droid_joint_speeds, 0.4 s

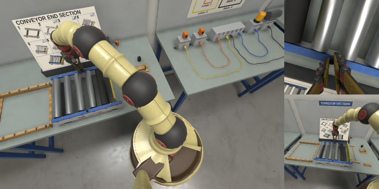R joints -10 45 20 57 0 57 12, 773 128 108, -1 -1 -100, 3 100 -1, 10. Torso joints 284. Base. Camera 28 153 905, 34 -28 -90, -62 -78 0

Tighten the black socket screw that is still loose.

[0.00, -0.01, 0.01, 0.01, 0.01, -0.02, 2.10, 1.00, 0.000, 0.000, 0.000, 0.000]
